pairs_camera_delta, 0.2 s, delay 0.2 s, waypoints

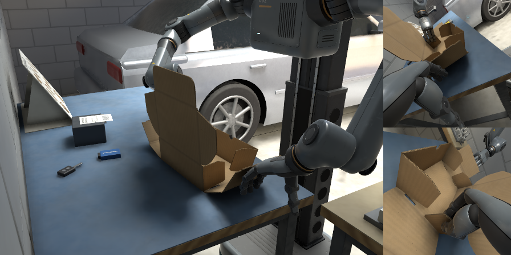R -60 41 1086, -32 93 17, 57 34 -75, 0, tips 15 38 123, 24 52 125, 6 52 124, -14 66 125. L 190 164 780, -2 90 43, 64 34 -69, 96, tips 17 13 122, 29 -106 123, 6 -107 125, -18 -107 121. Base. Camera 1306, -1 -93 -38

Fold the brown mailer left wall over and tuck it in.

R: position x=+0 y=+4 z=+3 rotation rx=+0.7 ry=+0.2 rz=-0.2 grip=+1 thumb thumb_x=+5 thumb_y=+20 thumb_z=-8 index index_x=-1 index_y=-12 index_z=-5 middle middle_x=+0 middle_y=-6 middle_z=-3 ring ring_x=+0 ring_y=+0 ring_z=+0 | L: position x=-30 y=-32 z=+30 rotation rx=+2.1 ry=-0.9 rz=+1.8 grip=-1 thumb thumb_x=+0 thumb_y=+0 thumb_z=+0 index index_x=+0 index_y=+0 index_z=+0 middle middle_x=+0 middle_y=-1 middle_z=+0 ring ring_x=+0 ring_y=+0 ring_z=+0 | base forward=+0 left=+0 turn_left=-0.1
